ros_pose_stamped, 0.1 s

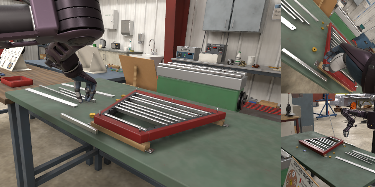R 488 10 110, 1 0 -100, 97 26 1, 16, tips 13 25 105, 20 53 106, 5 53 105, -9 34 55, -18 33 48. Base. Camera 212 -644 335, 62 74 -27, 78 -62 7
pose: {position: {x: 0.4881, y: 0.0102, z: 0.1095}, orientation: {x: 0.609, y: 0.793, z: 0.002, w: 0.005}}
gripper: {position: 0.0155}
thumb: {thumb_x: 0.0127, thumb_y: 0.0249, thumb_z: 0.1049}
index: {index_x: 0.0203, index_y: 0.0532, index_z: 0.1057}
middle: {middle_x: 0.0053, middle_y: 0.0529, middle_z: 0.1053}
ring: {ring_x: -0.0086, ring_y: 0.0343, ring_z: 0.0546}
little: {little_x: -0.0182, little_y: 0.0331, little_z: 0.0477}
base: {forward: 0.0000, left: 0.0000, turn_left: 0.000}

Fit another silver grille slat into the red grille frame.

pose: {position: {x: 0.4721, y: 0.0295, z: 0.0884}, orientation: {x: 0.609, y: 0.793, z: 0.002, w: 0.003}}
gripper: {position: 0.0158}
thumb: {thumb_x: 0.0128, thumb_y: 0.0250, thumb_z: 0.1049}
index: {index_x: 0.0203, index_y: 0.0533, index_z: 0.1057}
middle: {middle_x: 0.0053, middle_y: 0.0525, middle_z: 0.1053}
ring: {ring_x: -0.0087, ring_y: 0.0341, ring_z: 0.0541}
little: {little_x: -0.0180, little_y: 0.0331, little_z: 0.0484}
base: {forward: 0.0000, left: 0.0001, turn_left: 0.000}
